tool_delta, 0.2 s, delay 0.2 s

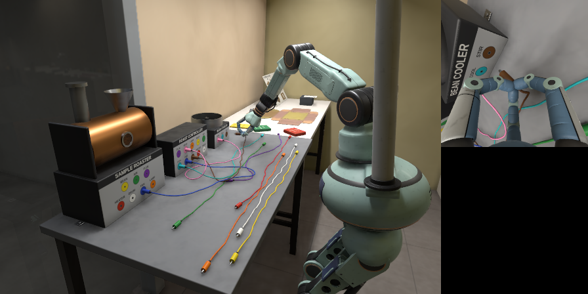R 110 483 1552, -55 81 19, 75 58 -32, 1, tips 0 -9 131, 8 2 133, -8 2 133. Base. Camera 534, 0 34 94, 100 1 0

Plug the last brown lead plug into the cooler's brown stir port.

R504477530505502496499t500503498i489496492m512496492 B500500500
